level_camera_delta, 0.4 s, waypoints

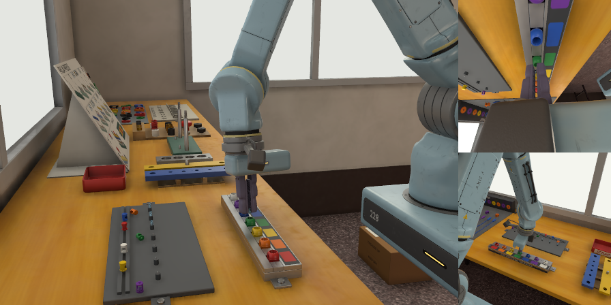R 27 269 713, 6 99 -15, 92 1 39, 4. Base. Camera 321, 0 24 97, 100 1 0

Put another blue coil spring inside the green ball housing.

R500509500500500500501 B500500500
